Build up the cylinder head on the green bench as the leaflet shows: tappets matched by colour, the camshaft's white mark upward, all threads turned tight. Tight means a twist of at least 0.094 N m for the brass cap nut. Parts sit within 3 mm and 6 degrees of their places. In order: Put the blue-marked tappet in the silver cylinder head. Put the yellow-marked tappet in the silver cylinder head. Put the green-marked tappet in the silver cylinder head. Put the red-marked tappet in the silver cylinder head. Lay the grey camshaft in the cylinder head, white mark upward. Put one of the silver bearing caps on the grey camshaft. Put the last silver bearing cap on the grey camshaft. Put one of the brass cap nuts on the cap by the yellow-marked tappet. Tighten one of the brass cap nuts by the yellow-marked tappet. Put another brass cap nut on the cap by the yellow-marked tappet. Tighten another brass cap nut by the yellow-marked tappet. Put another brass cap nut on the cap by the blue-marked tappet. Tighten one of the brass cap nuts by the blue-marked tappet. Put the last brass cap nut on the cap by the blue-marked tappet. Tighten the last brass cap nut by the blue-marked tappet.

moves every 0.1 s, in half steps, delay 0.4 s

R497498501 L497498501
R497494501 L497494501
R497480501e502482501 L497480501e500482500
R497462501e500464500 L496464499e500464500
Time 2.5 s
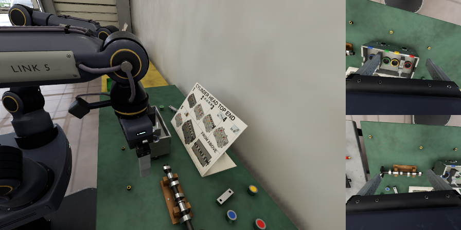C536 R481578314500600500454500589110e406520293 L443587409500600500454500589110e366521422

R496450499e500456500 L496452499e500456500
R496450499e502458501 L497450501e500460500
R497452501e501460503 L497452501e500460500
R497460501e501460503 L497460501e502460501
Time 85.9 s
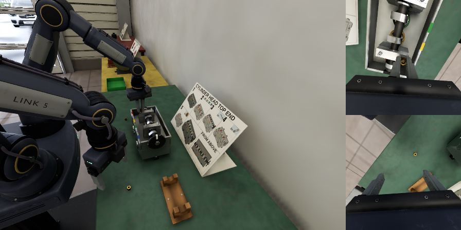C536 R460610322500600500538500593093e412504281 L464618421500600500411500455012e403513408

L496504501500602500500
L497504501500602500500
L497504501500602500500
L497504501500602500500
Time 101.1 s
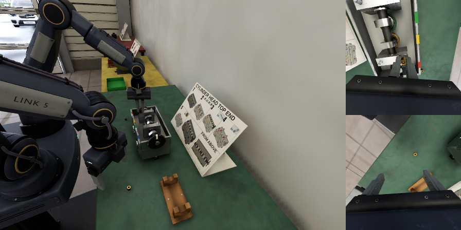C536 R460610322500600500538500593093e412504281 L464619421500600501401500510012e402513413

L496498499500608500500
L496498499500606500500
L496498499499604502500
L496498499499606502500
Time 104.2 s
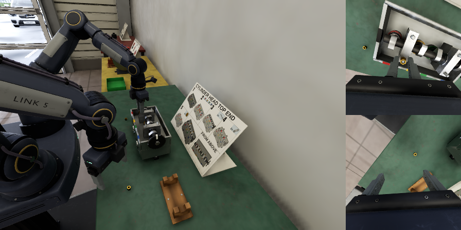C536 R460610322500600500538500593093e412504281 L464619421500600500563500422021e398525446

L497498501500394500500
L497500501501396498500
L496500499500396500500
L498498499500394500500
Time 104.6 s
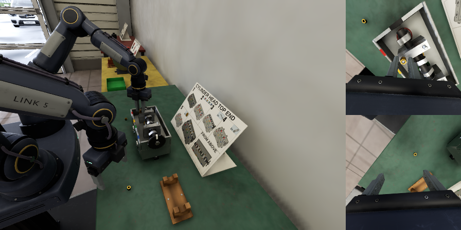C536 R460610322500600500538500593093e412504281 L464619421500600500599500488021e399521440

L497498501500394500500
L498498499500392500500
L498498499500396500500
L498498499500396500500e503494478
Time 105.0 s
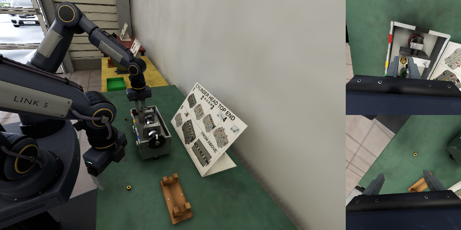C536 R460610322500600500538500593093e412504281 L464619421500600500578500562021e399518434

L497500501500396500500
L497500501500394500500
L498498499500394500500
L496498499501394498500
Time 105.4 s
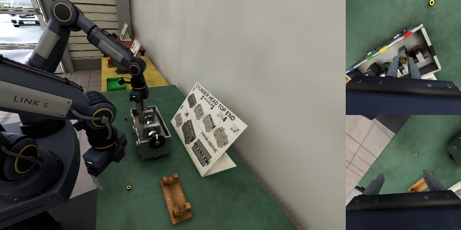C536 R460610322500600500538500593093e412504281 L464619421500600500509500600021e400515428

L496498501501394498500
L497498501500396500500
L500498500500396500500
L498500499500396500500
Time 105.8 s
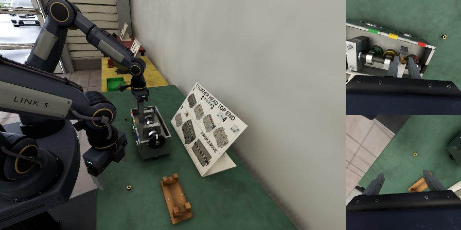C536 R460610322500600500538500593093e412504280 L464619421500600500434500575021e400513421

L496500499500394500500
L497498501501396498500
L497498501501396498500
L498500499500394500500
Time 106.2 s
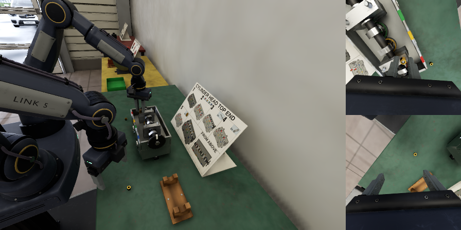C536 R460610322500600500538500593093e412504280 L464619421500600500400500504021e402513413

L498498499500404500500
L497498501500440500500
L496498501500480500500
L497500501
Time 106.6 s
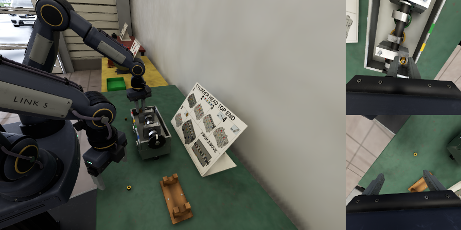C536 R460610322500600500538500593093e412504280 L464619421500600500428500431021e403513404

L497500501500500500479
hold
hold
hold
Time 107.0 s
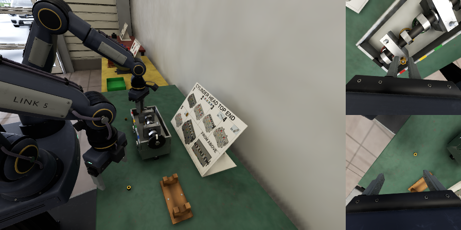C536 R460610322500600500538500593093e412504280 L464619421500600500458500409021e404514401

hold
hold
L496498499501508498500
L496498499500546500500
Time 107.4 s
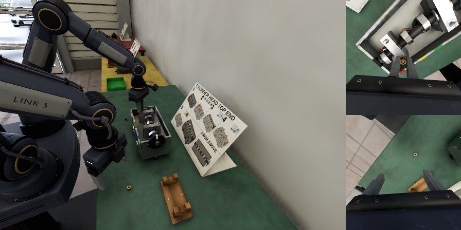C536 R460610322500600500538500593093e412504280 L464619421500600500458500409012e404514401

L496498499500586500500
L496498499498602499500
L496498499498604499500
L496498499500608500500
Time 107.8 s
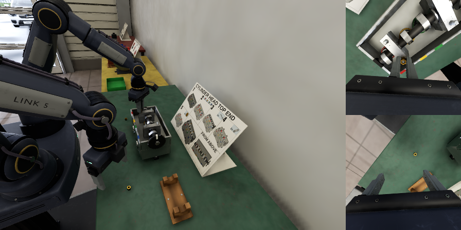C536 R460610322500600500538500593093e412504280 L464619421500600501445501416012e404513402

L496498499499606502500
L496498499499608502500
L496498499500608500500
L496498499498606499500
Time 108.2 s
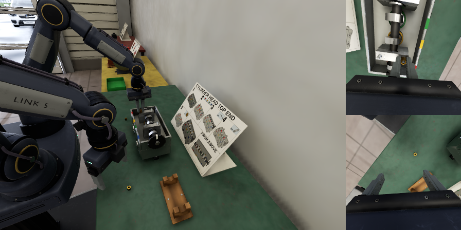C536 R460610322500600500538500593093e412504280 L464619421501600501402501479012e402512411

L496498499499606502500
L496498499499608502500
L496498499499608502500
L496498499500606500500
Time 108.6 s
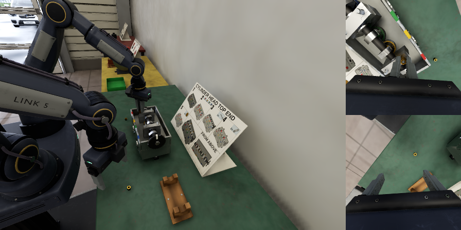C536 R460610322500600500538500593093e412504280 L464619421501600500418500557012e400513419

L496498499500606500500
L496498499499608502500
L496498499499604502500
L496498499500608500500
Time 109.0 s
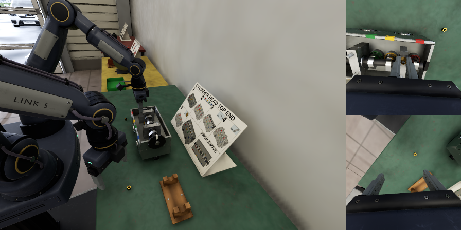C536 R460610322500600500538500593093e412504280 L464619421501600501483500599012e400515426

L496498499500606500500
L496498499500604500500
L496496499500606500500
L496496499500606500500
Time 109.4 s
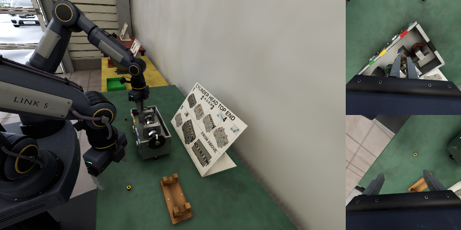C536 R460610322500600500538500593093e412504280 L464619421500600500561499579012e399517433

L498496499500606500500
L498496499500606500500
L498496499500604500500
L498496499500606500500
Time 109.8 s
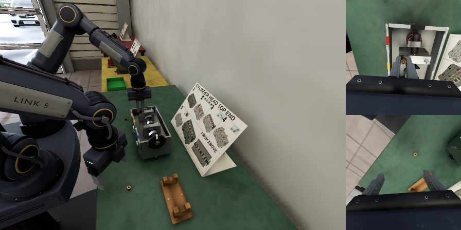C536 R460610322500600500538500593093e412504280 L464619421501600500599499512012e398520440

L498496499500598500500
L498496499500562500500
L498496499500520500500
L498496499500504500500
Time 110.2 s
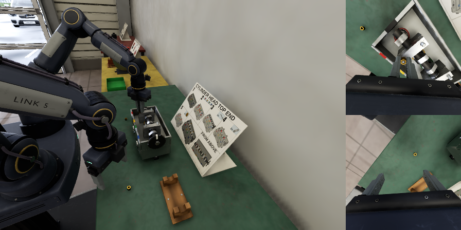C536 R460610322500600500538500593093e412504280 L464619421500600500578500437012e398524446

hold
L498496499500500500510
L498496499500500500509
hold
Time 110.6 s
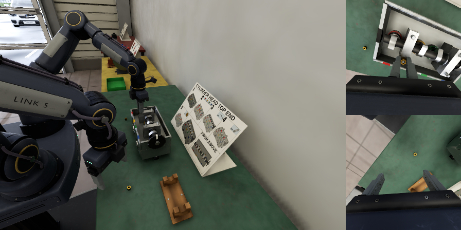C536 R460610322500600500538500593093e412504280 L464619421500600500557500418012e398526447

hold
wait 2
L496500501500492500500
L496500501500454500500
L498500499500416500500
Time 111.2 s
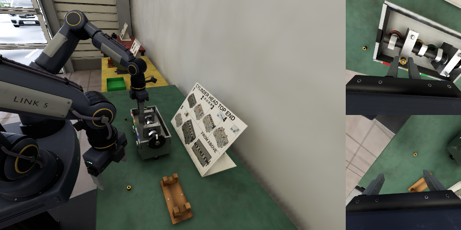C536 R460610322500600500538500593093e412504280 L464618421500600500557500418021e398526447

L498498499500398500500
L498498499500396500500
L498498499500396500500
L497498501500394500500
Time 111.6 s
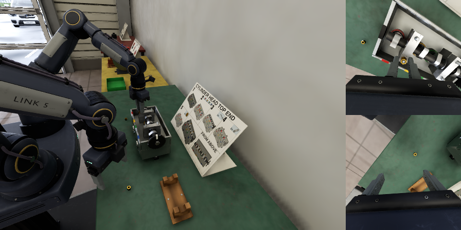C536 R460610322500600500538500593093e412504280 L464619421500600500581500442021e398524445

L497498501500396500500
L497498501500396500500
L498498499501396498500
L498498499500396500500
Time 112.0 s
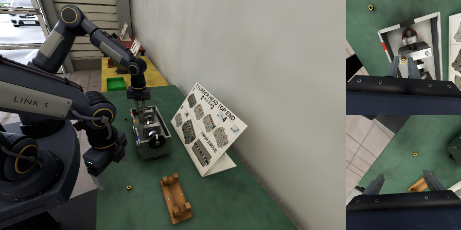C536 R460610322500600500538500593093e412504280 L464619421500600500598500518021e399520439

L498500499500394500500
L498500499500396500500
L496498499500396500500
L497498501500394500500
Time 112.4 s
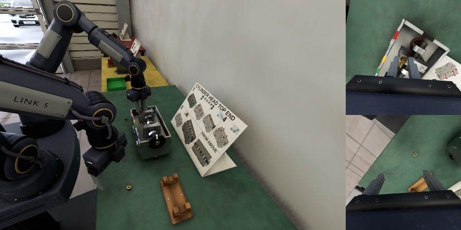C536 R460610322500600500538500593093e412504280 L464619421500600500555500584021e399517433

L497498501500394500500
L498500499500394500500
L498498499501392498500
L497498501501394498500
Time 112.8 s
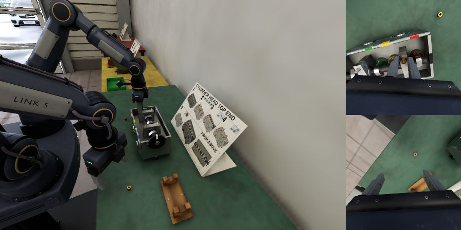C536 R460610322500600500538500593093e412504280 L464619421500600500479500598021e400515426

L496498501500396500500
L498500499500394500500
L498500499500396500500
L497498501500396500500e505500472
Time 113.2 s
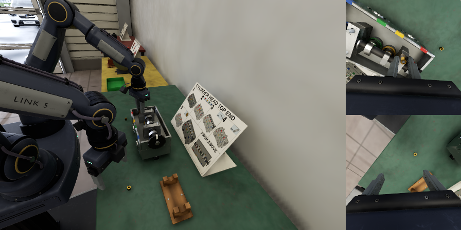C536 R460610322500600500538500593093e412504280 L464619421500600500415500552021e401513418

L497498501501396498500
L497500501501396498500
L498500499500396500500
L498498499500402500500
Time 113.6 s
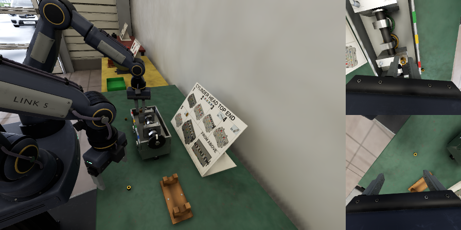C536 R460610322500600500538500593093e412504280 L464619421500600500403500474021e402513410

L498498499500438500500
L496498501500478500500
hold
L497498501501502498479
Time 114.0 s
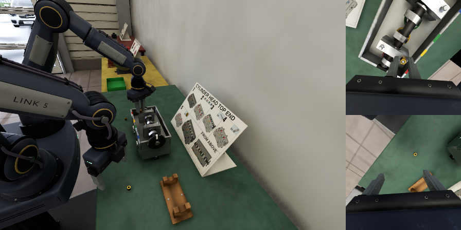C536 R460610322500600500538500593093e412504280 L464619421500600500449500414021e404513402

hold
L498500499500500500500
hold
hold
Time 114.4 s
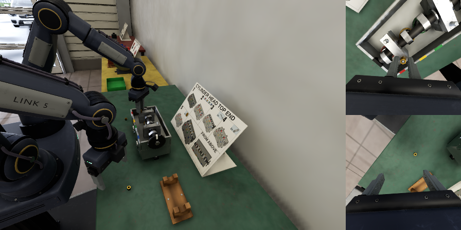C536 R460610322500600500538500593093e412504280 L464619421500600500458500409021e404513401

hold
L496498499500508500500
L496498499500546500500
L496498499500584500500
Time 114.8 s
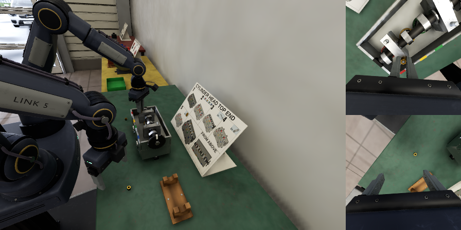C536 R460610322500600500538500593093e412504280 L464619421500600500458500409012e404514401

L496498499500602500500
L496498499497606501500
L496498499497606501500
L496498499500608500500
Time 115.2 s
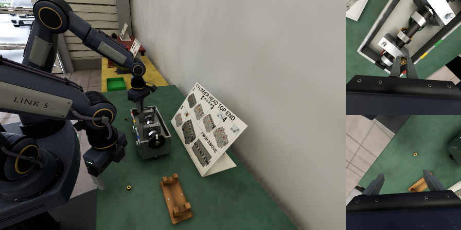C536 R460610322500600500538500593093e412504280 L464619421500600501431501428012e403513404

L496498499500604500500
L496498499499608502500
L496498499499606502500
L496498499499606502500
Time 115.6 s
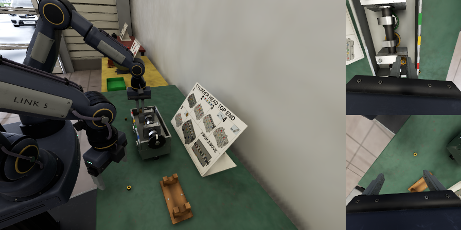C536 R460610322500600500538500593093e412504280 L464619421500600501400500499012e401513413

L496498499499604502500
L496498499500606500500
L496498499500606500500
L496498499499604502500
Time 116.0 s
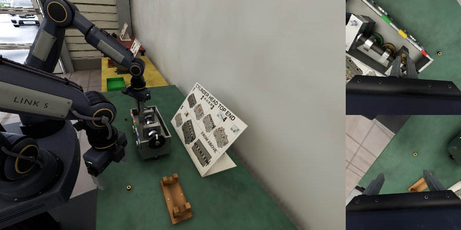C536 R460610322500600500538500593093e412504280 L464619421500600501431500572012e400514421

L498498499499604502500
L498498499499606502500
L498498499500604500500
L498498499500604500500
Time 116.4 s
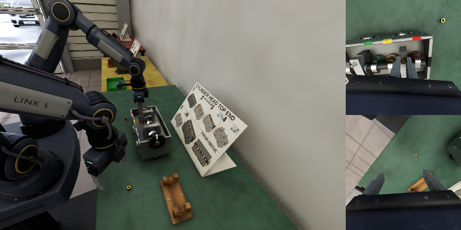C536 R460610322500600500538500593093e412504280 L464619421501600500503500600012e399515428

L498496499500604500500
L498496499500604500500
L498496499500606500500
L498496499500606500500
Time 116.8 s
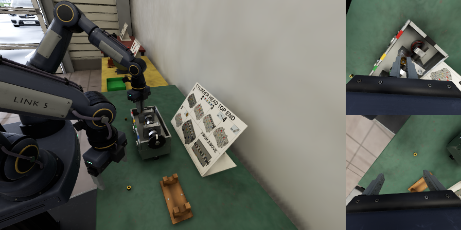C536 R460610322500600500538500593093e412504280 L464619421500600500575500566012e399518435

L498496499498606499500
L496496499498604499500
L496496499500606500500
L498496499500600500500
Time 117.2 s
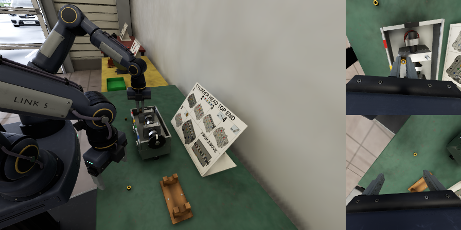C536 R460610322500600500538500593093e412504280 L464619421500600501600500492012e399522441

L498496499500562500500
hold
hold
hold
